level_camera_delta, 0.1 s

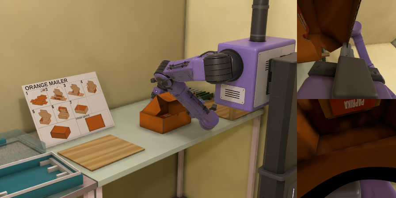R 46 678 2067, -28 96 3, -64 -17 -75, 69. L 189 569 1936, -48 -30 83, 23 -95 -21, 2. Base. Camera 1554, 0 29 96, 100 -1 0

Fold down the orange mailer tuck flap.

R501506499501501501500 L497498502496501496498 B500500500
